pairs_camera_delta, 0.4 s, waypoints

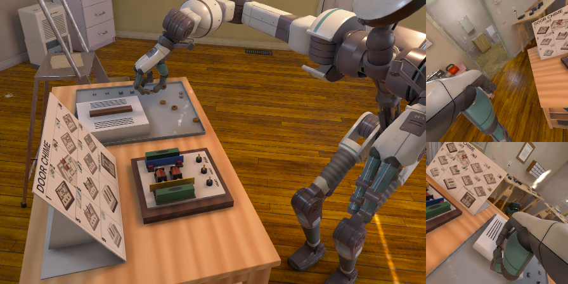R -219 -174 1267, -5 82 57, -88 23 -41, 3, tips 25 41 134, 27 72 136, 9 55 79. L 304 89 663, -5 82 57, 72 -37 59, 119, tips 22 14 152, 30 -130 154, 6 -130 154. Base. Camera 732, 5 -82 -57

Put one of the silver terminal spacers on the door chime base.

R: position x=+77 y=+68 z=-109 rotation rx=+0.1 ry=-8.1 rz=-6.2 grip=-3 thumb thumb_x=+1 thumb_y=+5 thumb_z=-2 index index_x=+1 index_y=-5 index_z=-3 middle middle_x=+0 middle_y=+0 middle_z=+0 | L: position x=+0 y=+0 z=+0 | base forward=+0 left=+0 turn_left=+0.0
